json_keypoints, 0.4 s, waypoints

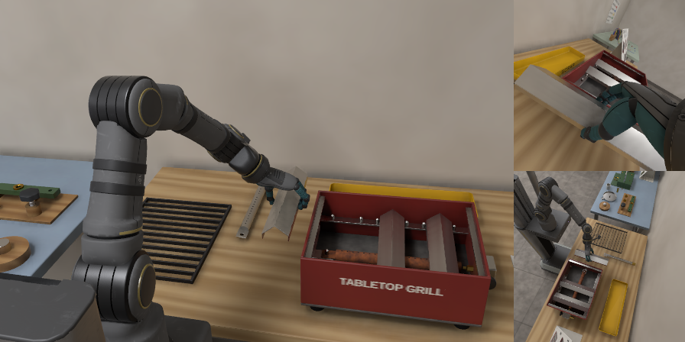R 511 -172 993, 34 -1 -94, 0 -100 0, 51, tips 13 7 105, 20 71 105, 6 71 105. Base. Camera -502 -377 1621, 85 23 -47, 23 -97 -4
{"arm": {"points": [469.7, -171.4, 1106.0, 511.1, -136.6, 993.2, 510.9, -207.4, 993.5], "thumb": [12.5, 7.3, 104.8], "index": [19.5, 70.6, 105.3], "middle": [5.5, 70.7, 105.2]}, "base": [0.0, 0.0, 0.000]}

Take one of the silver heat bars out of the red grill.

{"arm": {"points": [495.0, -18.0, 1072.2, 536.2, 9.7, 959.4, 536.0, -46.3, 959.5], "thumb": [13.6, 25.6, 102.7], "index": [18.8, 62.3, 104.6], "middle": [5.4, 60.4, 103.4]}, "base": [0.1, 0.3, 0.000]}
